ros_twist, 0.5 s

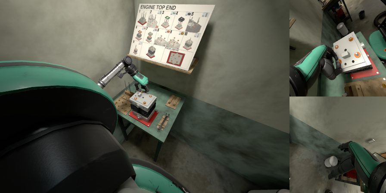R 379 -439 493, 0 0 -100, 100 0 0, 96, tips 15 -12 123, 21 106 124, 4 106 125, -13 107 122, -28 104 102. L 412 409 183, 1 0 -100, -35 94 0, 1, tips 19 -35 106, 18 -59 109, 7 -43 67, -10 -40 59, -21 -40 54. Base. Head 43 45. Camera 65 56 641, 51 48 -71, 68 -73 -1

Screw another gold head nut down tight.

right_twist: {linear: {x: 0.000, y: 0.000, z: 0.000}, angular: {x: 0.00, y: 0.00, z: 0.00}}
right_gripper: {position: 0.096}
right_thumb: {thumb_x: 0.000, thumb_y: 0.000, thumb_z: 0.000}
right_index: {index_x: 0.000, index_y: 0.000, index_z: 0.000}
right_middle: {middle_x: 0.000, middle_y: 0.000, middle_z: 0.000}
right_ring: {ring_x: 0.000, ring_y: 0.000, ring_z: 0.000}
right_little: {little_x: 0.000, little_y: 0.000, little_z: 0.000}
left_twist: {linear: {x: -0.001, y: -0.006, z: -0.001}, angular: {x: 0.01, y: 0.01, z: -0.65}}
left_gripper: {position: 0.000}
left_thumb: {thumb_x: 0.000, thumb_y: 0.000, thumb_z: 0.000}
left_index: {index_x: 0.000, index_y: 0.000, index_z: -0.002}
left_middle: {middle_x: 0.000, middle_y: -0.002, middle_z: -0.004}
left_ring: {ring_x: -0.002, ring_y: -0.003, ring_z: -0.004}
left_little: {little_x: -0.001, little_y: -0.002, little_z: -0.002}
cmd_vel: {linear: {x: 0.000, y: 0.000}, angular: {z: 0.000}}
head: {pan: 0.00, tilt: 0.00}
